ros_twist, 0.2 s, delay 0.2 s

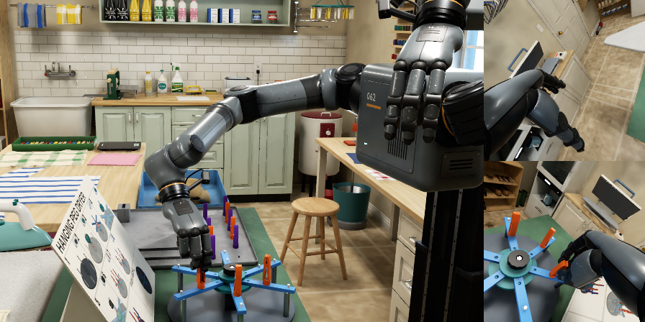R 553 -2 126, -8 8 -99, -10 99 9, 1, tips 17 38 122, 25 64 125, 6 47 122, -14 43 56. L 362 398 480, -1 0 -100, -73 -69 0, 96, tips 17 13 122, 29 -106 123, 6 -107 125, -18 -107 121. Base. Camera 808 1005 605, -32 -92 -24, -95 32 2

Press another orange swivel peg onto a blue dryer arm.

right_twist: {linear: {x: -0.020, y: -0.038, z: 0.115}, angular: {x: -0.04, y: 0.02, z: 0.12}}
right_gripper: {position: 0.025}
right_thumb: {thumb_x: 0.000, thumb_y: -0.046, thumb_z: 0.005}
right_index: {index_x: 0.005, index_y: 0.045, index_z: -0.004}
right_middle: {middle_x: 0.000, middle_y: 0.082, middle_z: 0.010}
right_ring: {ring_x: -0.001, ring_y: -0.016, ring_z: 0.030}
left_twist: {linear: {x: 0.000, y: 0.000, z: 0.000}, angular: {x: 0.00, y: 0.00, z: 0.00}}
left_gripper: {position: 0.096}
left_thumb: {thumb_x: 0.000, thumb_y: 0.000, thumb_z: 0.000}
left_index: {index_x: 0.000, index_y: 0.000, index_z: 0.000}
left_middle: {middle_x: 0.000, middle_y: 0.000, middle_z: 0.000}
left_ring: {ring_x: 0.000, ring_y: 0.000, ring_z: 0.000}
cmd_vel: {linear: {x: 0.000, y: 0.000}, angular: {z: 0.00}}
